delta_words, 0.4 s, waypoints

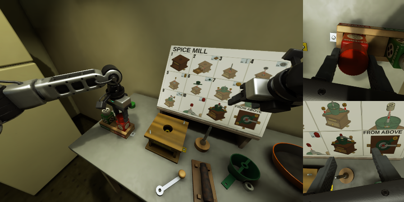R 305 201 268, 14 78 61, 97 1 -23, 61. L -142 342 348, 0 100 1, -84 -1 55, 46. Base. Camera 1268, 0 58 81, 100 0 0

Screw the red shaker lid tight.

R right 0 L right 1 near 1 cw 16 close 6 B500500500
